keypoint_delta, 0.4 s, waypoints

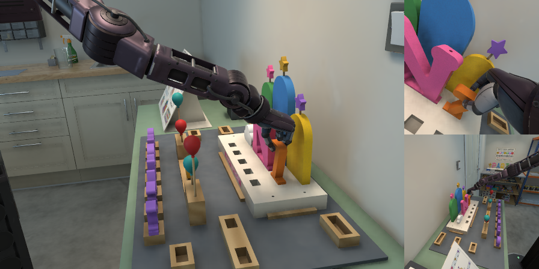R 164 325 750, 9 98 19, 98 -12 14, 7, tips 13 25 104, 13 52 105, 5 38 52, -9 36 47, -18 35 43. Base. Camera 463, -2 36 93, 100 6 0

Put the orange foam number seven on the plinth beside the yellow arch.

R500499500495501499503500501t500497500i500503500m500500500r500500500l501499501 B500500500
